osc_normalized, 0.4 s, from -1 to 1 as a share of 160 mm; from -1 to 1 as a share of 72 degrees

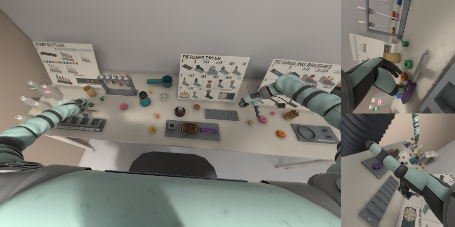R 457 -379 142, 0 0 -100, 3 100 0, 0, tips 104 16 35, 16 28 63, 4 29 62. L 447 618 62, 1 55 -84, -100 2 0, 31, tips 13 -17 104, 18 -62 105, 3 -61 105. Base. Camera 75 5 693, 50 3 -87, 7 -100 0

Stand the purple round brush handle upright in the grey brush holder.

[0.000, 0.000, 0.000, 0.000, 0.000, 0.000, 0.98, 0.000, 0.000, 0.000, 0.000, 0.000, 0.000, 0.000, 0.000, 0.000, 0.002, 0.057, -0.007, 0.007, 0.005, 0.000, 0.22, 0.000, 0.000, 0.000, 0.000, 0.000, 0.000, 0.000, 0.000, 0.000, 0.000, 0.000, 0.000]
